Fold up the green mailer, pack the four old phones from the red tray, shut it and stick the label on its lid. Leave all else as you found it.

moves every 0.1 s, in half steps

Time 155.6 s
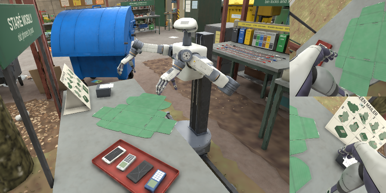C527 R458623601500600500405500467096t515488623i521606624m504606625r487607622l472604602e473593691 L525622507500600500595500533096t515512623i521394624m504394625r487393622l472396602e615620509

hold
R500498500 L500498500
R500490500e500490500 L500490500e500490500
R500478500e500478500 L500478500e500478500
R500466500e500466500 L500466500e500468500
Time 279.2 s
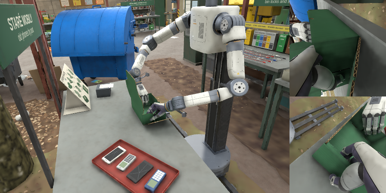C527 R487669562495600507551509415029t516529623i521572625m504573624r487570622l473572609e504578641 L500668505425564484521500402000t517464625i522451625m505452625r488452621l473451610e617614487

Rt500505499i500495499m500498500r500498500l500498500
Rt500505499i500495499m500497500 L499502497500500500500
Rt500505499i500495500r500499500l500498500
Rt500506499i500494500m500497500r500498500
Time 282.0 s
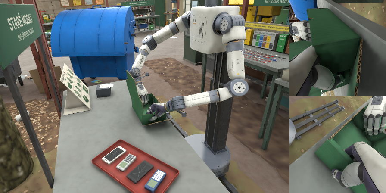C527 R487669563495600507552509415003t516542622i520562625m504559624r487558622l472560609e504578642 L499668505425564483521499402000t516464625i522451625m505452625r488453621l473451610e617614487

R498498499493500496500
R498500499491500495500
R498500499491500495500
R500500500491500495500
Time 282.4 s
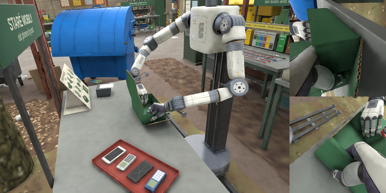C527 R487669563499600501553501415003t516542622i519562626m504559624r487557622l472559609e505580643 L499668505425564483521499402000t517464625i522451625m505452625r488453621l473451610e617614487

R500500500491500495500
R499500502491500495500
R497498501491500495500
R497500501492500493500t502524488i501479491m500492496r500499500
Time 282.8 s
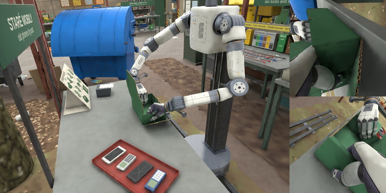C527 R487668563503600495553494415003t516543622i519562626m504560625r487557622l472559609e507582645 L499668504425564483521499402000t516464625i522451625m505452625r488453621l473451610e617614487

R498500499492500493500
R500500500491500495500t502523488r501495498
R499498502491500495500
R499500502
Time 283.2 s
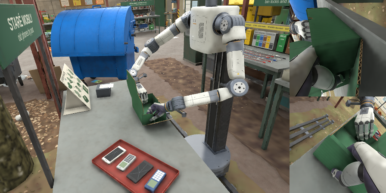C527 R487668563507599489552487416002t517543622i522562626m504559624r488556621l472559609e508584645 L499668505425564483521499402000t516464625i522451625m505452625r488453621l473451610e617614487

hold
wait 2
R501498498498500499500
Lt501484494i498509496m500503498
Lt500497500i500501500m500501500
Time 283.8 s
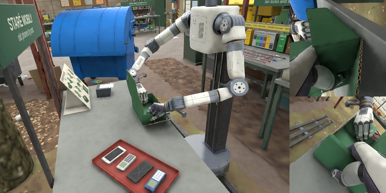C527 R487668563507599488552486416003t517543622i523562626m504559624r488556621l472559609e508585646 L499668505425564483521499402000t516464625i522451625m505452625r488453621l473451610e617614487

Lt500502500i500498501m500498500r500498500l500498500
Lt500503499i500495501m500496500r500496500l500496500
R500500500 L499502502t500506499i500490501m500492501r500487501l500492500
Rt500523489m501492496r500497499 Lt499512499i500486499m500484501r500484501l499483500
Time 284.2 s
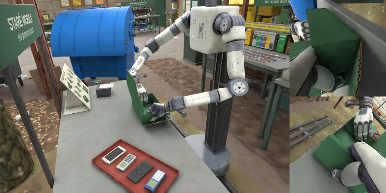C527 R487668563507599488552486416002t517543622i523562626m504559624r488556621l472559609e508585646 L500668505425564484521499402003t516467625i522448626m505450625r488450621l473448610e617614487

Lt499508500i499487500m500488500r500488500l500486500
Lt499501500m499491500r499492500l500492500
Ll500496500
Li500499500
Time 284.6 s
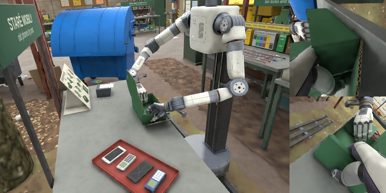C527 R487668563507599488552486416003t517543622i523562626m505559624r488556622l472559609e508585646 L499668505425564484521500402024t515474624i521434626m504435625r488435621l473434610e617614487

Lt500498500m500499500e499496491
R500500500t500522489i497478490r500498499 Le495484471
Le491472453
Le486468449
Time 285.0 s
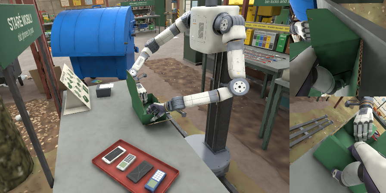C527 R487668563507599488552486416002t517543622i520562625m505559624r487556622l472559609e508585645 L499668505425564484521499402023t515473624i521434626m504434625r487434621l472432610e616611482

Le483468450
L500500500e482468454
Le480466459
L502498501t500503500i500497500m500497500r500496500l500497499e479466461
